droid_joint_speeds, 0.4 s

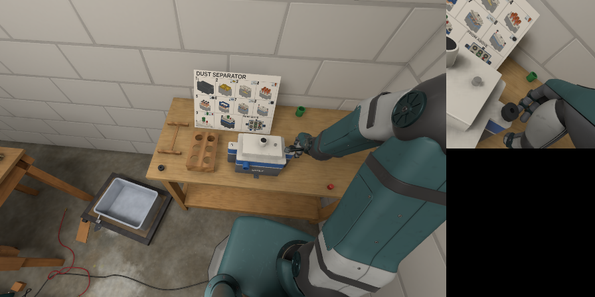R joints -4 21 138 -15 0, 491 48 153, 0 0 -100, 100 7 0, 33, tips 15 24 124, 21 75 126, 4 68 125. Torso joints 709. Base. Head 21 58. Camera 4 197 826, 49 19 -85, 35 -94 0

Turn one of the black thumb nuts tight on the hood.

[-0.06, 0.11, -0.20, 0.08, 0.00, 0.67, 0.000, 0.000, 0.000, 0.000, 0.003, -0.001, 0.000, 0.007, 0.000, 0.000, 0.000, 0.000, -0.002, 0.00, 0.00]
